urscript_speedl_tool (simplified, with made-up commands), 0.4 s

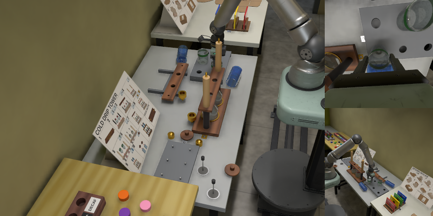R 194 1121 1549, 0 100 0, 30 0 95, 63. Camera 1217, -6 67 74, 100 8 0

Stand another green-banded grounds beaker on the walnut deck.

speedl(in_tool([0.000, 0.000, -0.014, 0.00, 0.00, 0.00]), a=5)
rq_move(144)
